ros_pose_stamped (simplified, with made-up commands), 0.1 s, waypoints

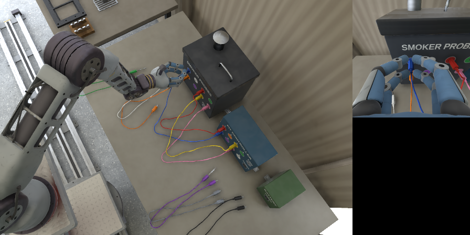R 818 250 189, 93 3 -35, 4 -100 1, 6, tips 19 -13 145, 18 9 145, -18 11 145, -18 -11 145. Base. Camera 538 -223 1175, 15 29 -95, 88 -47 0
pose: {position: {x: 0.8185, y: 0.2495, z: 0.1887}, orientation: {x: -0.823, y: -0.016, z: -0.568, w: 0.008}}
gripper: {position: 0.0058}
thumb: {thumb_x: 0.0185, thumb_y: -0.0125, thumb_z: 0.1452}
index: {index_x: 0.0184, index_y: 0.0093, index_z: 0.1447}
middle: {middle_x: -0.0184, middle_y: 0.0109, middle_z: 0.1448}
ring: {ring_x: -0.0184, ring_y: -0.0107, ring_z: 0.1450}
base: {forward: 0.0000, left: 0.0000, turn_left: 0.000}

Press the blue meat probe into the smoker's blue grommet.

pose: {position: {x: 0.7908, y: 0.2360, z: 0.2017}, orientation: {x: -0.819, y: -0.015, z: -0.573, w: 0.008}}
gripper: {position: 0.0297}
thumb: {thumb_x: 0.0185, thumb_y: -0.0226, thumb_z: 0.1460}
index: {index_x: 0.0184, index_y: 0.0233, index_z: 0.1460}
middle: {middle_x: -0.0184, middle_y: 0.0227, middle_z: 0.1462}
ring: {ring_x: -0.0184, ring_y: -0.0232, ring_z: 0.1466}
base: {forward: -0.0001, left: 0.0002, turn_left: 0.000}
